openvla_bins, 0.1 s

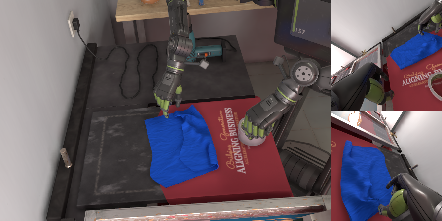R 23 -4 1343, 10 74 66, -57 59 -58, 32, tips 15 15 124, 15 79 125, 6 44 74, -10 40 66, -21 39 60. L 261 65 1071, 9 74 66, 96 -24 14, 18, tips 15 -24 125, 15 -70 125, 7 -43 74, -10 -40 66, -22 -39 59. Camera 946, -8 -74 -66

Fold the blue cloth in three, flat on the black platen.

123 128 127 129 138 135 86 128 128 128 128 128 128 128 128 128 128 128 128 128 128 128 128 128 128 128 128 128 48 128 128 128 128 128 128 128 128 128 128 128 128 128 128 128
